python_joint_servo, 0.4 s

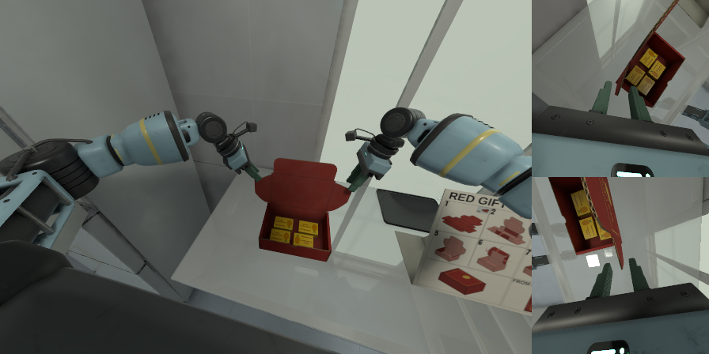R joints 100 25 -85 64 100 -86 -52, 582 -142 218, -4 26 -96, 100 2 -3, 30. L joints 96 46 -84 93 97 -62 -16, 552 163 221, 24 -49 -84, -88 -47 3, 31. Torso joints 501. Base. Head 14 40. Camera 117 21 595, 74 19 -65, 24 -97 0
right.servo_j([1.752, 0.439, -1.477, 1.124, 1.746, -1.501, -0.906])
right.gripper.move(0.030)
left.servo_j([1.682, 0.795, -1.462, 1.624, 1.689, -1.075, -0.288])
left.gripper.move(0.031)
torso.move(0.501)
base.move(0.000, 0.000, 0.000)
head.move(0.245, 0.705)

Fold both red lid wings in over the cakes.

right.servo_j([1.705, 0.402, -1.487, 1.116, 1.715, -1.451, -0.882])
right.gripper.move(0.021)
left.servo_j([1.635, 0.744, -1.482, 1.592, 1.642, -1.018, -0.277])
left.gripper.move(0.022)
head.move(0.247, 0.705)
